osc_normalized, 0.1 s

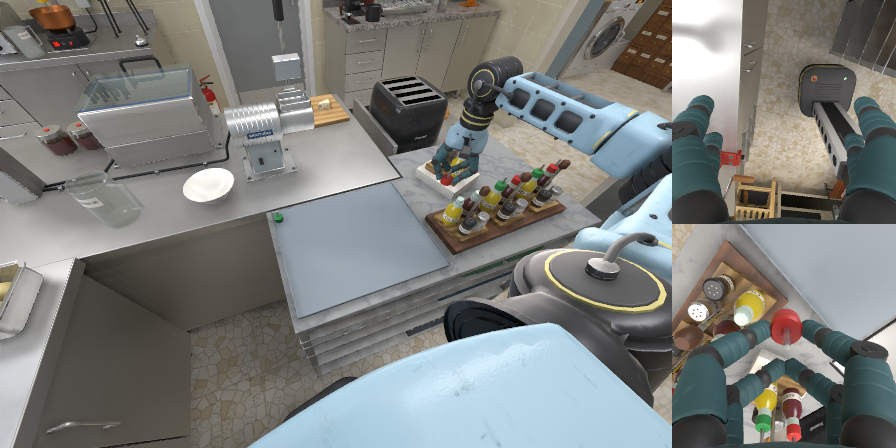R 397 -534 195, 0 1 -100, 80 60 1, 21, tips 19 -17 130, 19 20 131, -19 7 127, -19 -5 127. L 357 359 356, 0 0 -100, 0 -100 0, 112, tips 19 66 131, 19 -66 131, -19 -66 131, -19 66 131. Base. Head -30 52. Camera 117 -38 612, 53 -31 -79, -50 -87 0

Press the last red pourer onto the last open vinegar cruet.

[-0.072, -0.142, -0.017, 0.001, 0.000, -0.109, 0.89, 0.000, 0.000, 0.000, 0.000, 0.000, 0.000, 0.000, 0.000, 0.000, 0.000, 0.000, 0.000, 0.000, 0.000, 0.000, 0.000, 0.000, 0.000, -1.00, 0.000, 0.000, 0.000, 0.000, 0.000, 0.000, 0.000, 0.000, 0.000, 0.000, 0.000, 0.000, 0.000, 0.000, 0.000, 0.000, 0.000]
